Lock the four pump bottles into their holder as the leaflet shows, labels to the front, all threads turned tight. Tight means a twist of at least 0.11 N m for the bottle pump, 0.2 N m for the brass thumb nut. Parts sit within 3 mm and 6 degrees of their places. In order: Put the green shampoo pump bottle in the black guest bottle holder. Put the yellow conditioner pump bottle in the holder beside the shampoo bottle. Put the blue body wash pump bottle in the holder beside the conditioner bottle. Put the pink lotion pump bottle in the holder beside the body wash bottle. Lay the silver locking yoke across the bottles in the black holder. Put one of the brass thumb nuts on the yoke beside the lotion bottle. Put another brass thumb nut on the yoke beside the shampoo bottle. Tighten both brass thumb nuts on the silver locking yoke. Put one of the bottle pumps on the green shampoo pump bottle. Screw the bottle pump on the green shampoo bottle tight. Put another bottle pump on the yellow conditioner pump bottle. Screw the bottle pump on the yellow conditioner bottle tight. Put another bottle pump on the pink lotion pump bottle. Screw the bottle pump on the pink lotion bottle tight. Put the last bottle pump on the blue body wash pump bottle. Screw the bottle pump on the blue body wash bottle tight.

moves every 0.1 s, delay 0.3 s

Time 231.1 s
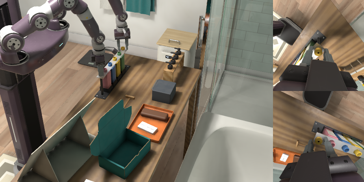C537 R448797680500600500480500598039e412679663 L476800752500600500599500514039e439680739

hold
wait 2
R499500500
hold
R498500500
hold
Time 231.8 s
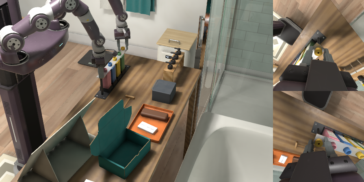C537 R448799680500600501481499598039e413681663 L476800752500600500599500514039e439680739

hold
R497500499499500499500
R497500499499500499474 L498500499500500500474
hold
R498501499
hold
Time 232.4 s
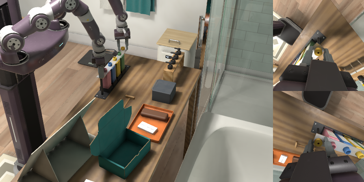C537 R448799681500600500481500598039e413681663 L476800752500600500599500514039e439680739

R498501500500504500500 L498500499500504500500
R498502500500525500500 L498500499500524500500
R498502500501547500500 L498501499500545500500
R498502500501559500500 L498501499500556500500
R498502500501562500500 L498501499500559500500
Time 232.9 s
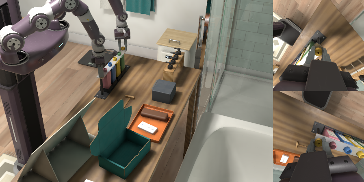C537 R448799680500600500486501599026e413681663 L476800752500600500600500509026e440680739

R498502500501562500500 L498501499501559500500
R498502500501562499500 L498501499501559500500
R498502500501563499500 L498501499501560500500
R498502500501562500500 L498501499500559500500
R498502501501562500500 L498501499501559500500
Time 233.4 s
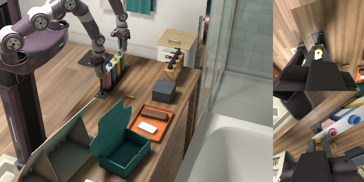C537 R448799680500600499579500561026e413681663 L476800752500600499560500420026e440680739

R498502501501563499500 L498501499501559499500
R499502501501562499500 L498501499500559499500
R499502500502562500500 L498501499501559500500
R499502500502562499500e507513500 L498501499501559500500e506514502
R499502500501562499500 L498501499501559500500
